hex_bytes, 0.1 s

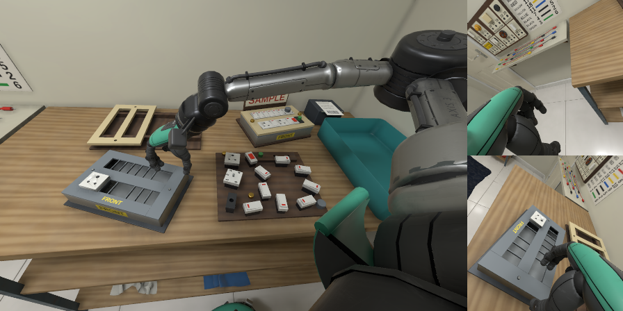R -123 339 305, 3 100 -1, -97 3 24, 57, tips 15 11 125, 24 83 126, 7 83 125, -10 41 66, -21 39 60. L -634 240 -91, 0 100 1, 57 0 -82, 33, tips 15 -13 124, 15 -80 126, 6 -43 74, -10 -40 66, -21 -39 60. Base. Head -35 37. Camera 435, 6 68 73, 100 -8 0

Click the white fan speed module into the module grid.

7826F38167EB8037FC686800800800800800800800800800800800800800800800800800800800800800A57800800800800800800800800800800800800800800800800800800800800
